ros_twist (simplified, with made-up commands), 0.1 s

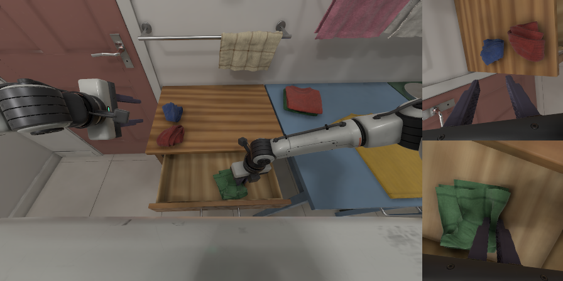R 334 -128 722, -2 6 -100, 21 -97 -7, 13. L 479 244 999, 71 -5 -70, -70 -2 -71, 51. Base. Head 0 56. Camera 141 0 1329, 56 0 -83, 0 -100 0

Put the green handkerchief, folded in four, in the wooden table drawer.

right_twist: {linear: {x: -0.004, y: 0.013, z: -0.001}, angular: {x: 0.00, y: 0.00, z: 0.00}}
right_gripper: {position: 0.009}
left_twist: {linear: {x: 0.000, y: 0.000, z: 0.000}, angular: {x: 0.00, y: 0.00, z: 0.00}}
left_gripper: {position: 0.051}
cmd_vel: {linear: {x: 0.000, y: 0.000}, angular: {z: 0.00}}
head: {pan: 0.00, tilt: 0.00}
